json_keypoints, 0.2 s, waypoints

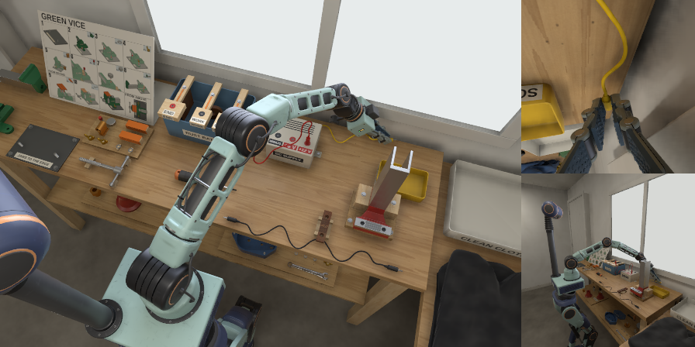R 696 -426 60, 24 -64 -73, 95 32 3, 12. Base. Camera -104 -283 1091, 46 16 -87, 31 -95 -1
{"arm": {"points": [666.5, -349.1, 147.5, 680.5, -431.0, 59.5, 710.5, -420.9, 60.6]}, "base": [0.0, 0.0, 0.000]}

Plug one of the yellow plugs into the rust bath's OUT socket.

{"arm": {"points": [646.4, -375.2, 242.7, 669.2, -457.0, 157.4, 688.4, -452.4, 160.5]}, "base": [-0.8, -0.3, 0.001]}
